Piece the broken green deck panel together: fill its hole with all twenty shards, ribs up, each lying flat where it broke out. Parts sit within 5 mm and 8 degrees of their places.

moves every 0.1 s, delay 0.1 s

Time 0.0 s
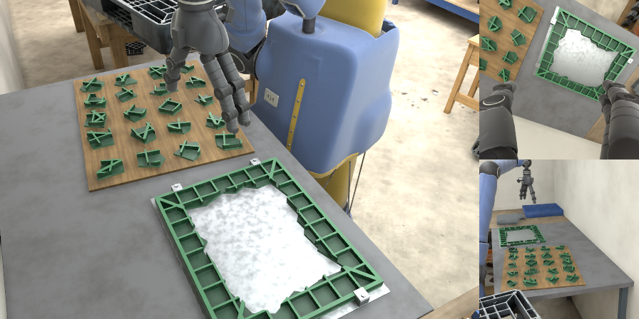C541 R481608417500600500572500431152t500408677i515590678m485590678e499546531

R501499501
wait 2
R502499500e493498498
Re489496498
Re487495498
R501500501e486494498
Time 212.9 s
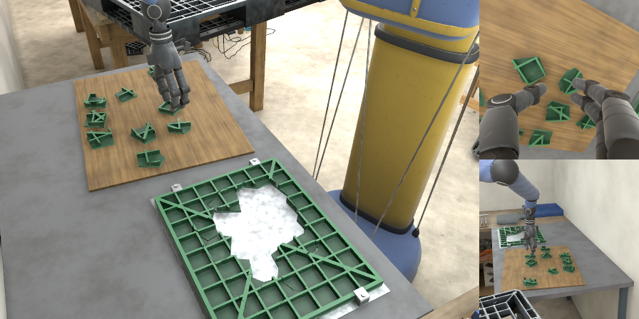C541 R448669516505600493560491420044t500466677i515533678m485533678e440536616

R482499552503498502500
R482499551503498502500
R483498550502498501500
R483498550502498501500
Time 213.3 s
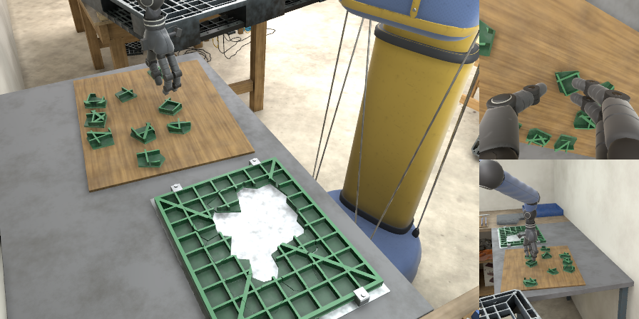C541 R440669539503600496563495422044t500466677i515533678m485533678e449537637

R483498551502498502500
R483499551502498502500
R483499551502498502500
R483498548
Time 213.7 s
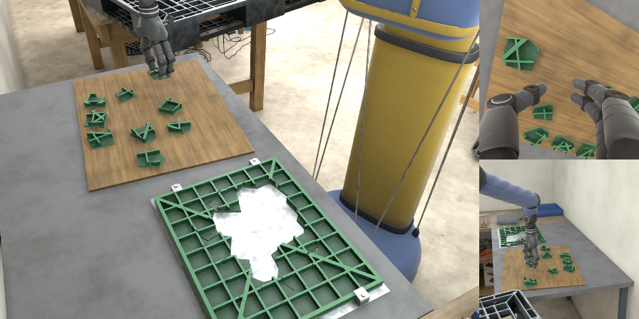C541 R432669562502600498566497424044t500466677i515533678m485533678e460537655

R485499544501499501500
R488501538502498501500
R490503532
R492505525
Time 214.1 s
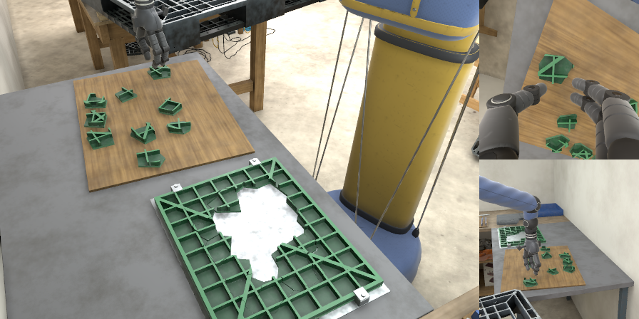C541 R425670581501600500567499426044t500466677i515533678m485533678e469537667

R495507516
R498508507
R500506502
R501504500
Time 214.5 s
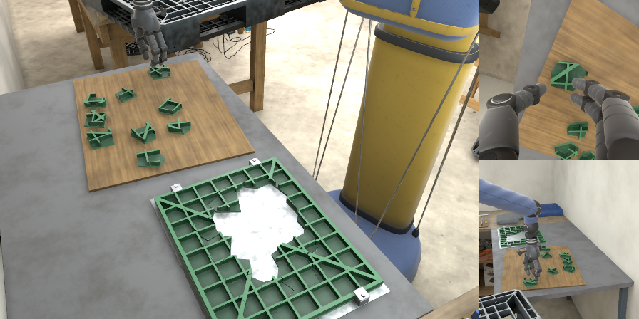C541 R423674587501600500567499426044t500466677i515533678m485533678e472537669

R502501500500500501500
R502500500
hold
hold
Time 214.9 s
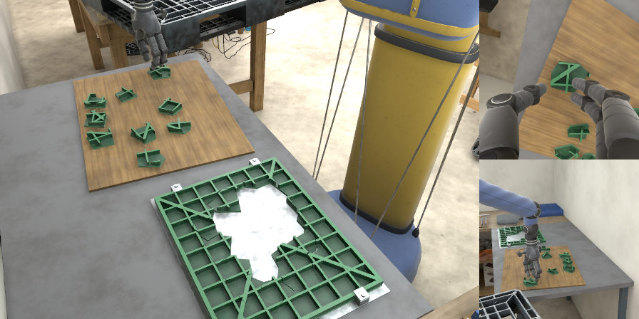C541 R423675587500600500567500426044t500466677i515533678m485533678e472537669

hold
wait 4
R501502499
R501506499
R502508500
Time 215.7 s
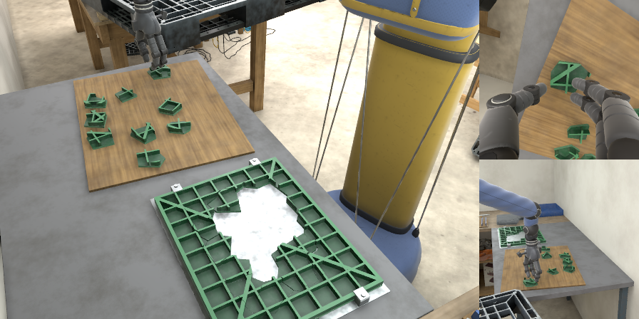C541 R423676587500600500567500426044t500466677i515533678m485533678e471537668

R502509500
R502508500
R502506500
R501503500
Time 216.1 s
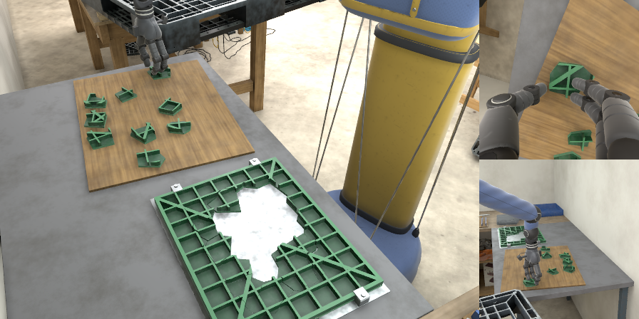C541 R423680587500600500567500426044t500466677i515533678m485533678e470538667

R501501500
hold
R502499500
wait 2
Rt500506499i500495500m500495500
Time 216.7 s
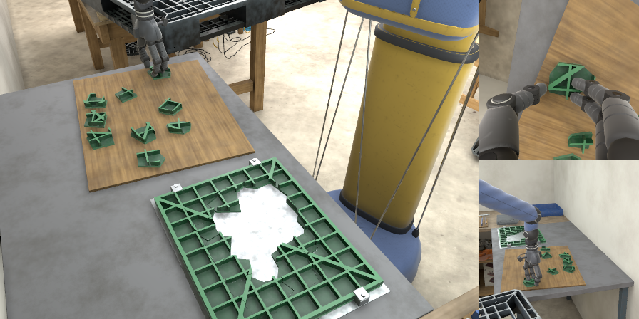C541 R423682587500600500567500426044t500466677i515533678m485533678e469538666

hold
R502499500t500506500m500495500
Rt500499500i500495500m500495500
Rt500499500m500499500
Rt500503499i500499500m500498500
Rt500509498i500498499m500497499
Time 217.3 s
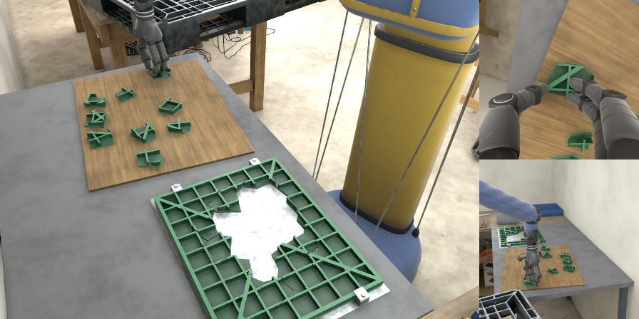C541 R423682587500600500567500426036t500468677i515527678m485527678e469538666

Rt500513496i500495498m500494498
R501498501t500512497i500494498
R501496500i500493498m500493498
R502493500m500492498
R502490500i500492498
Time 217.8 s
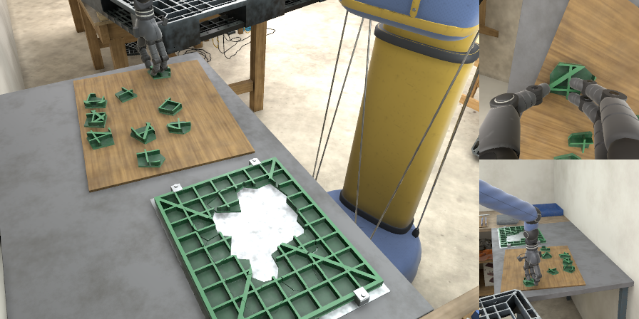C541 R423681587500600500567500426034t500472676i515528678m485528678e469538667

R501487500
R501485499
R502486500
R501487500
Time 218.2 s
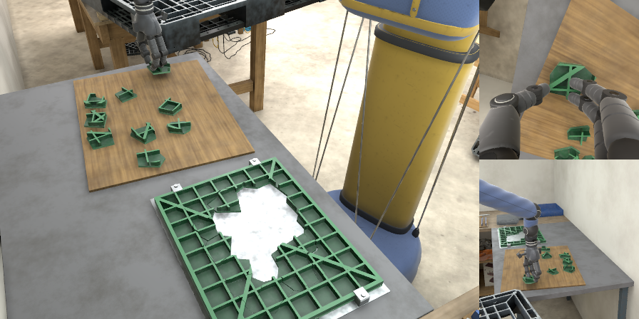C541 R423676587500600500567500426034t500472676i515528678m485528678e471537668

R501490499
R501495499
hold
hold
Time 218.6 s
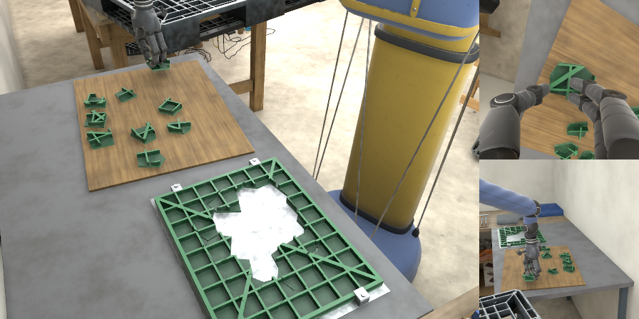C541 R423673587500600500567500426034t500472676i515528678m485528678e472537669

hold
R503492497500499500500
R506487491500497500500
R510487481500494500500
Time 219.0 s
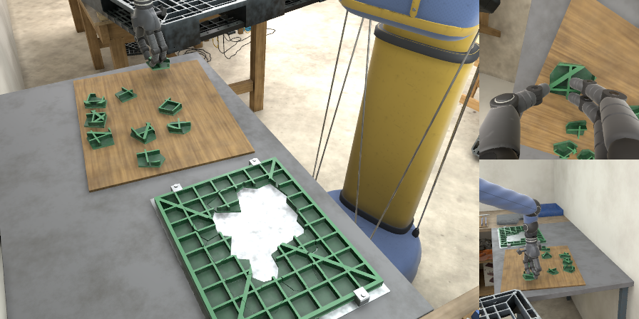C541 R423671586500600500568500427034t500472676i515528678m485528678e472537669

R514490470500491500500
R518494460500488500500
R521497454500485500500
R522498451500482500500
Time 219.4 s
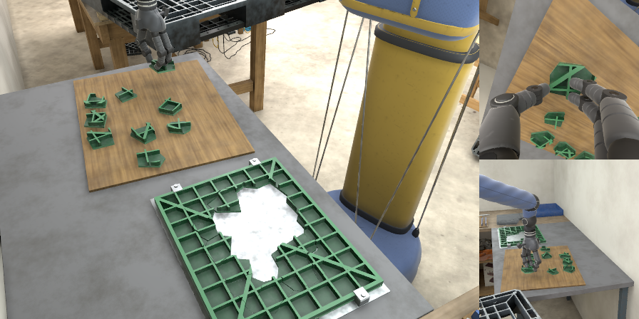C541 R430668571500600500579500439034t500472676i515528678m485528678e467537664

R522498451500480500500
R524498449500479499500e473501462
R523498451500478499500e474500458
R522497450500477500500e476502458
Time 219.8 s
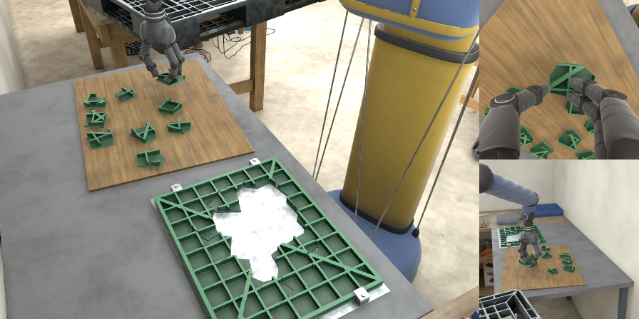C541 R439668549500600500594500466034t500472676i515528678m485528678e455538648

R523498451500476500500e478504458
R523499450499474500500e479503453
R523499451499474500500e481502452
R523497451500474500500e482502451
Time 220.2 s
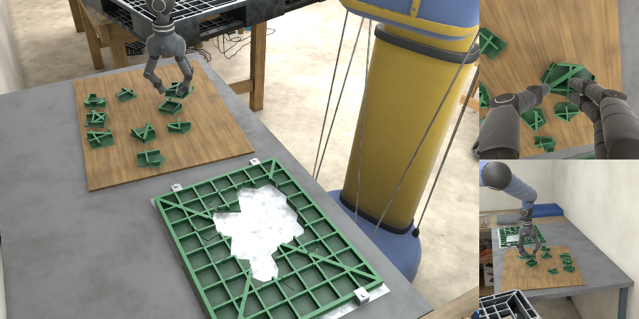C541 R448669526500600500600500505034t500472676i515528678m485528678e444539627

R523498451500473500500e484502448
R523498451499472499500e487501448
R523498450499472499500
R522498451500473500500
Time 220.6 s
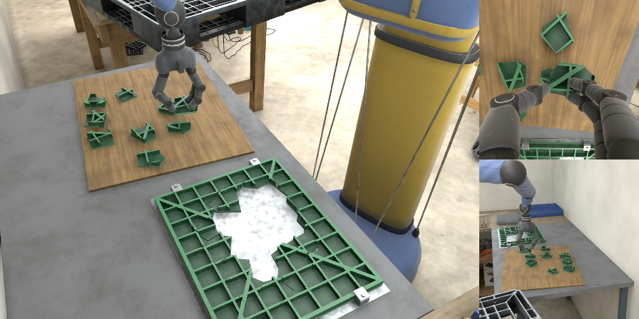C541 R458668504501600500589499546034t500472676i515528678m485528678e437539603

R523498450500472500500
R523499450499472500500
R523499451499473500500e499499446
R523498451499473500500
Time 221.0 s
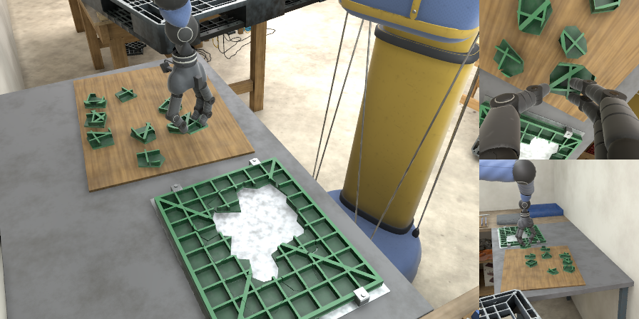C541 R467669482501600500562499579034t500472676i515528678m485528678e433541577

R523498450500473501500
R523499450500474501500
R523498450499474500500
R523498451499475500500e511499448
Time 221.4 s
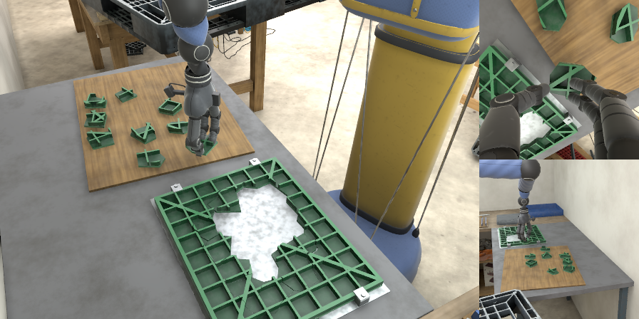C541 R477669459500600501525499597034t500472676i515528678m485528678e435540550

R523497450499477500500e514496445
R523497450500478500500
R522498451499479500500
R522499452499481500500
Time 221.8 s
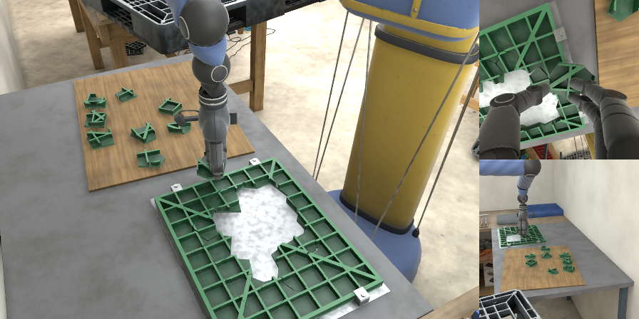C541 R486668437501600501489499599034t500472676i515528678m485528678e441538526

R521499453499482501500
R520500458499485501500
R517503464499489500500
R513507472499492500500
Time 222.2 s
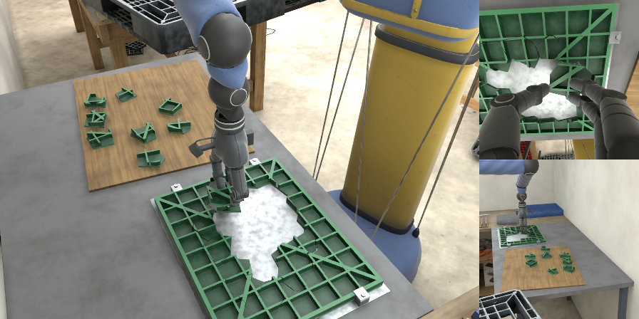C541 R494669417500600501464499593034t500472676i515528678m485528678e450539506

R511510479500493501500e515506476
R507511489500495501500e510504485
R504511495
R501508499499499500500
